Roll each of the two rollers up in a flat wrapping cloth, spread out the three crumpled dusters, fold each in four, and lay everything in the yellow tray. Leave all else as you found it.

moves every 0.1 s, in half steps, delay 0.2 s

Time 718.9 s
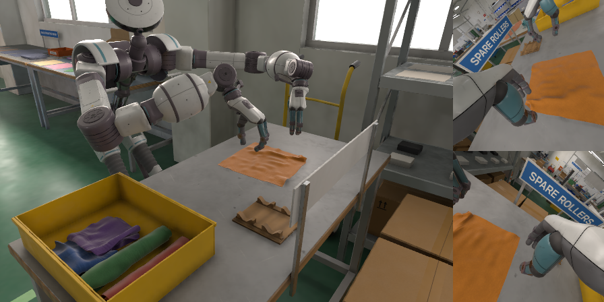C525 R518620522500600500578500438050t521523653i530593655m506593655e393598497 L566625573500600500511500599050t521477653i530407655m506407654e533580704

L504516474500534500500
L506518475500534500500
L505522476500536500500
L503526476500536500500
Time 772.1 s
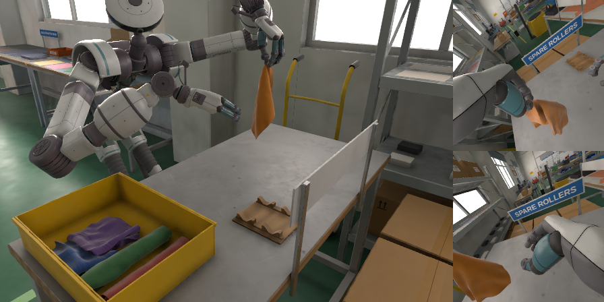C525 R499593529567553552561500421031t521532653i530583655m506584654e349623497 L536557578500600500427500568000t522448651i529431654m506435652e531547701

hold
hold
hold
hold
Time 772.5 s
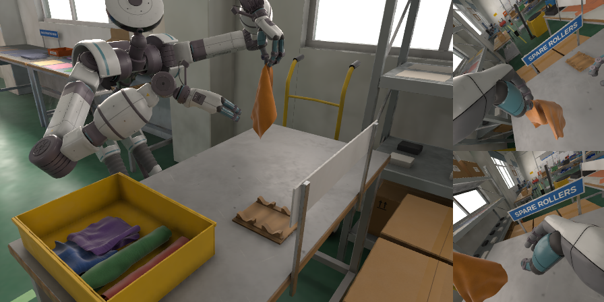C525 R499593529567553552561500421031t521532653i530583655m506584654e349623497 L536557578500600500427500568000t522448651i529431654m506435652e531547701

hold
hold
hold
hold
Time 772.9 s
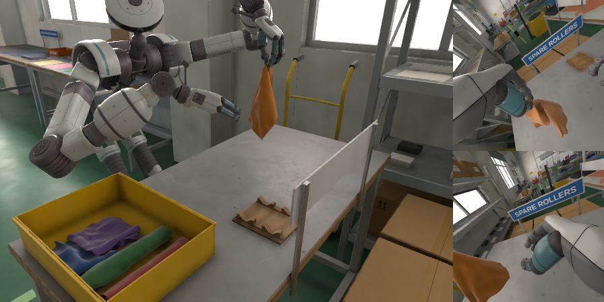C525 R499593529567553552561500421031t521532653i530583655m506584654e349623497 L536557578500600500427500568000t522448651i529431654m506435652e531547701

hold
hold
hold
hold
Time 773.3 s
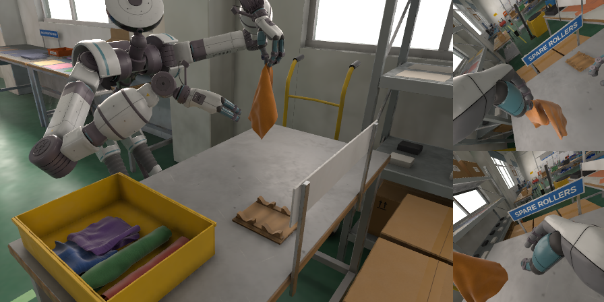C525 R499593529567553552561500421031t521532653i530583655m506584654e349623497 L536557578500600500427500568000t522448651i529431654m506435652e531547701

hold
hold
hold
hold
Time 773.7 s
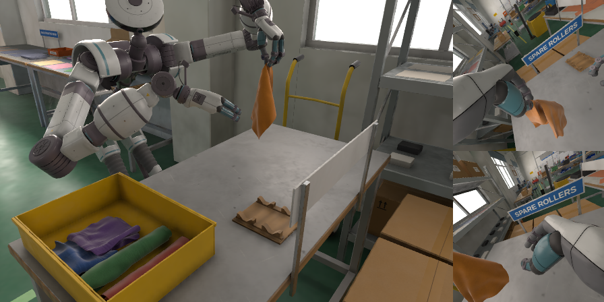C525 R499593529567553552561500421031t521532653i530583655m506584654e349623497 L536557578500600500427500568000t522448651i529431654m506435652e531547701

hold
hold
hold
hold
